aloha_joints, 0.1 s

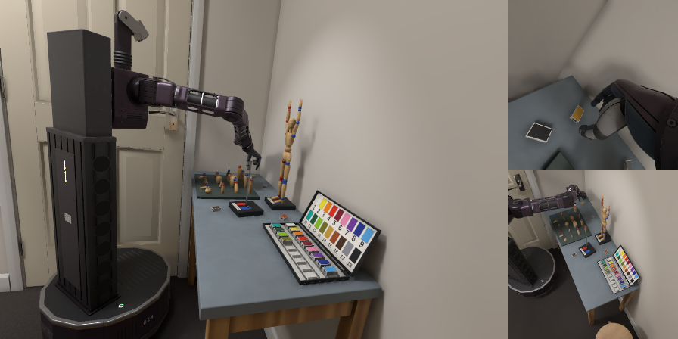R joints 87 56 -116 83 49 -48 82, 571 -368 58, 0 0 -100, 86 -50 0, 25, tips 12 13 104, 13 65 105, 6 37 62, -8 34 56, -18 33 50. Torso joints 592. Base. Camera -565 -971 345, 86 45 -22, 48 -87 12
[1.516, 0.985, -2.017, 1.447, 0.859, -0.840, 1.431, 0.31, 0.012, 0.013, 0.104, 0.013, 0.065, 0.105, 0.006, 0.037, 0.062, -0.008, 0.034, 0.056, -0.018, 0.033, 0.050, 0.592, 0.000, 0.000, 0.000]

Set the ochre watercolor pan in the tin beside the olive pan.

[1.474, 0.922, -2.030, 1.340, 0.861, -0.778, 1.442, 0.31, 0.012, 0.013, 0.104, 0.013, 0.065, 0.105, 0.006, 0.037, 0.062, -0.008, 0.034, 0.056, -0.017, 0.033, 0.050, 0.586, 0.000, 0.000, 0.000]
